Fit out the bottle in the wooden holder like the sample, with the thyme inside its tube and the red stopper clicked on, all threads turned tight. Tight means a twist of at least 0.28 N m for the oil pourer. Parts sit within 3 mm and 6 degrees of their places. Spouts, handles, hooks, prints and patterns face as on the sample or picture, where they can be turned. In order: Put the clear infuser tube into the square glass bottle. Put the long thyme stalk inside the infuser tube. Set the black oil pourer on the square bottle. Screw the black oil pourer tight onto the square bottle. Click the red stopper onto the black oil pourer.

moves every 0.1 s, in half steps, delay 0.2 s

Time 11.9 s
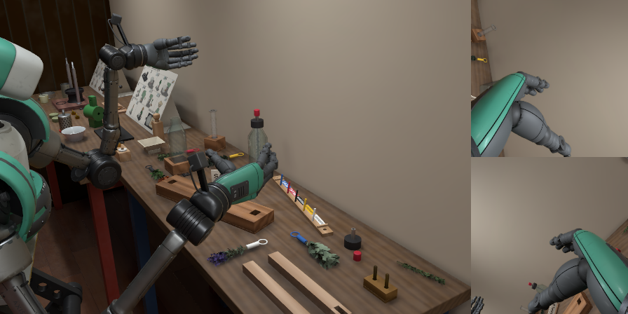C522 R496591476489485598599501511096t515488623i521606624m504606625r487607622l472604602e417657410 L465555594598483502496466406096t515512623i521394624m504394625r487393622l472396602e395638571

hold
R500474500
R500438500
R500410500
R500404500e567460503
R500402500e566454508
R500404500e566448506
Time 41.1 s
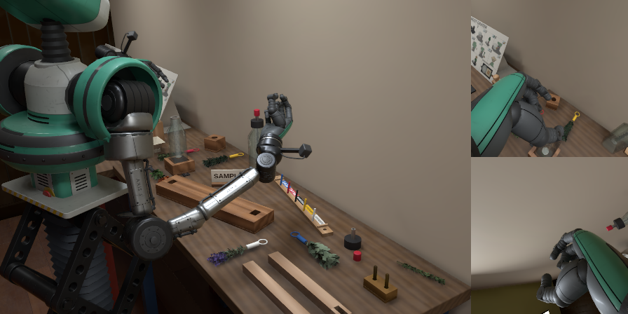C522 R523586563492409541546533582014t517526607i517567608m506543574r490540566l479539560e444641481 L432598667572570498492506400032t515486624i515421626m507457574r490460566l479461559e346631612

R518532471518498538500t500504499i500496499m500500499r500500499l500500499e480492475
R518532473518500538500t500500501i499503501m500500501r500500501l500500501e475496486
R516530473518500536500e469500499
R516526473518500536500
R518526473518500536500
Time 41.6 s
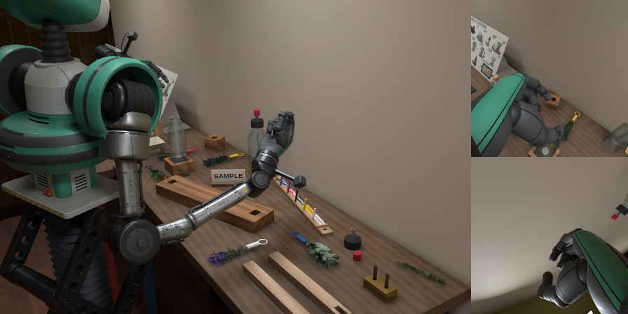C522 R529595554524406526535533588010t517528606i518564607m506543574r490540565l478539559e438639474 L432598667571570498492506400032t515486624i515421626m507457574r490460566l479461559e346631612

R518526475520500535500
R520526474520500535500
R520526473520502535500
R522526472520502535500
R524528470520502535500
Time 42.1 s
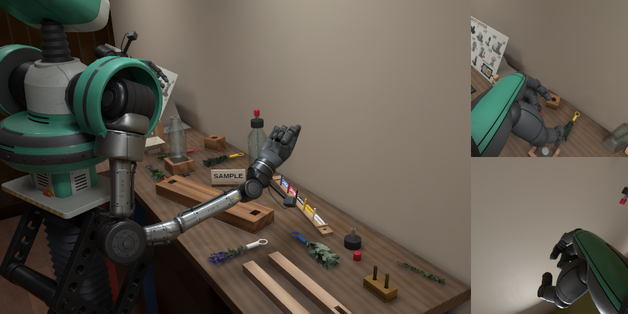C522 R535602546553416511524527593012t517528606i517566607m506543574r490540566l478539560e431639475 L432598667572570498492506400032t515486624i515421626m507457574r490460566l479461559e346631612

R526528470520504533500
R527530467520504533500
R527530465522504535500
R529530465522506535500
R531532465522508535500
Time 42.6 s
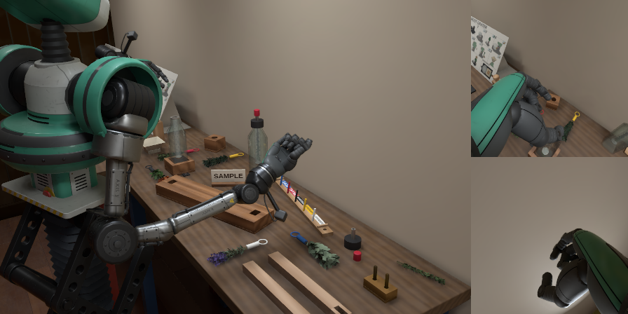C522 R543611538576436496520517597012t517528606i517567607m506543574r490540566l478539560e426639476 L432598667572570498492506400032t515486624i515421626m507457574r490460566l479461559e346631612

R533534464520508533500
R532532462520506533500
R532532462520508533500
R533532464522508535500
R533532464522510535500
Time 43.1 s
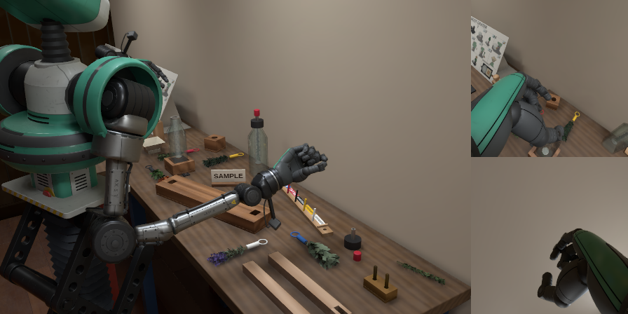C522 R552621528591464481522505597012t517528606i517567607m506543574r490540566l478539560e425640478 L432598667572570498492506400032t515486624i515421626m507457574r490460566l479461559e346631612

R533532466520510533500
R535532466520510533500
R535530468520510535500
R534530470520510535500
R532528471518510534500
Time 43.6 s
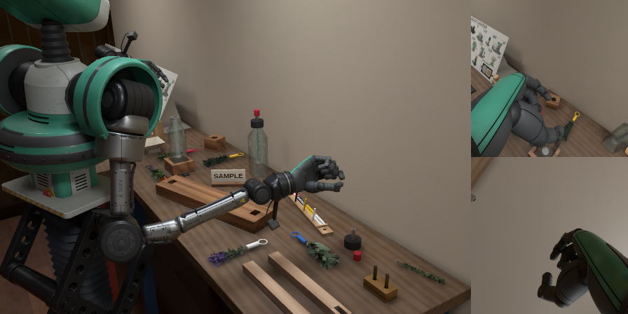C522 R561631518595498470530495595012t517528606i517567607m506543574r490540566l478539560e429641480 L432598667572570498492506400032t515486624i515421626m507457574r490460566l479461559e346631612

R532528473518510534500
R532526475520512533500
R532526475520512533500e550496494
R533526477520512535500e558488472
R532524475518512536500
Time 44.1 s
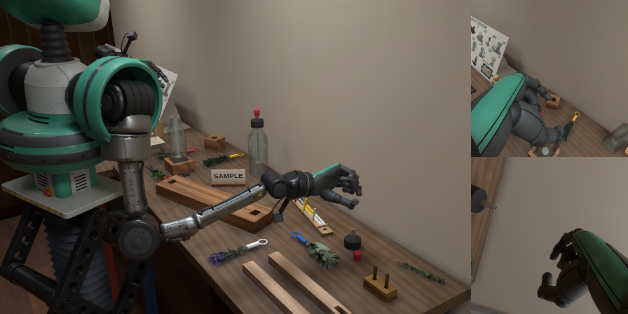C522 R569640511587532464541490591012t517528606i517567607m506543574r490540566l478539560e439642483 L432598667572570498492506400032t515486624i515421626m507457574r490460566l479461559e346631612

R533524477520512533500
R531524481520510533500
R532524483520510533500
R531522481520512533500
R531522481520512533500
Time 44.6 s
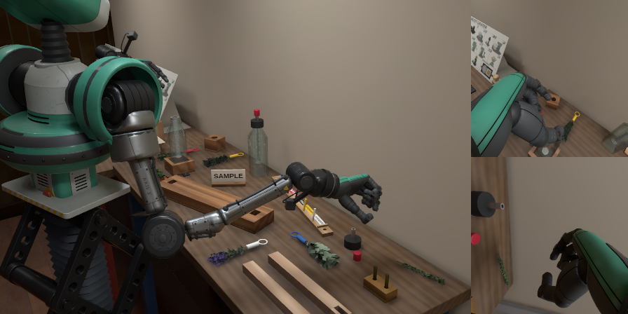C522 R577648505569563464553490584012t517528606i517567607m506543574r490540566l478539560e453640481 L432598667572570498492506400032t515486624i515421626m507457574r490460566l479461559e346631612

R532522483520512533500
R532522483520514533500
R530524483520514533500
R530524483519512531500
R532522483519512531500
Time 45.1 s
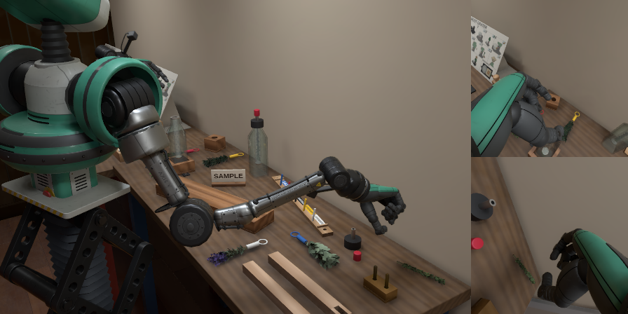C522 R585655500542586471565494576012t517528606i517567607m506543574r490540566l478539560e469635483 L432598667572570498492506400032t515486624i515421626m507457574r490460566l479461559e346631612

R530520483519512529500
R519514491513508518500
hold
hold
hold
